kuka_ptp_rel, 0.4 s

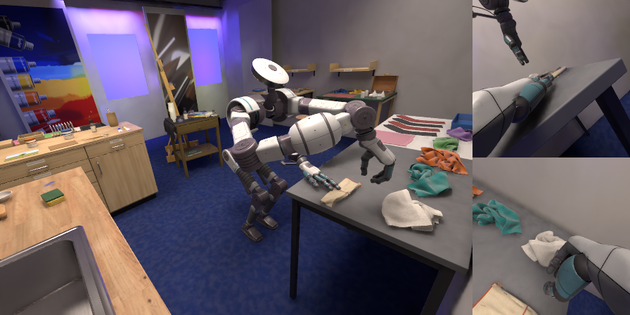R joints 116 41 -63 89 72 -90 42, 851 -188 946, -27 11 -96, 96 7 -26, 20, tips 22 38 153, 30 78 155, 6 78 154. L joints 126 12 -116 125 14 -92 115, 616 -164 745, 42 -9 -91, -89 19 -43, 36, tips 73 -128 92, 38 -177 119, 6 -191 124. Torso joints 279. Base. Camera 1107 -1068 1407, -72 57 -41, 65 76 -8

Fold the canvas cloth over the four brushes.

R: PTP_REL {A1 -0.10, A2 -0.06, A3 -0.27, A4 0.21, A5 0.21, A6 -0.81, A7 0.26}
R: GRIP(32.0)
R: SET_thumb({thumb_x -0.1, thumb_y -5.8, thumb_z -0.2})
R: SET_index({index_x 0.0, index_y 6.1, index_z 0.0})
R: SET_middle({middle_x -0.1, middle_y 5.9, middle_z -0.6})
L: PTP_REL {A1 1.84, A2 0.92, A3 1.28, A4 1.93, A5 1.42, A6 0.24, A7 -1.07}
L: GRIP(34.5)
